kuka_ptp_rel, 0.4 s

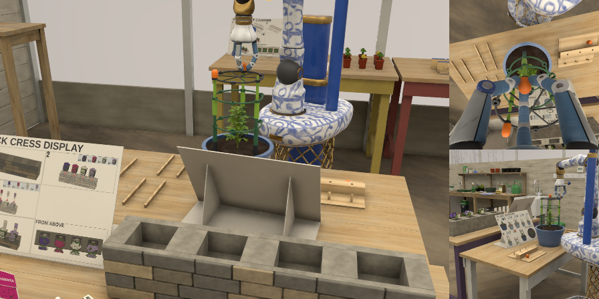R joints 6 -4 3 102 0 82 -74, 395 -20 422, 0 0 -100, 34 94 0, 15, tips 0 -15 146, 14 8 146, -13 7 145. Torso joints 482. Base. Camera 1744 838 769, -76 -53 -39, -57 82 0

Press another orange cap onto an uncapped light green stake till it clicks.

PTP_REL {A1 -0.03, A2 -0.09, A3 -0.02, A4 -1.49, A5 0.00, A6 1.57, A7 0.01}
GRIP(0.3)
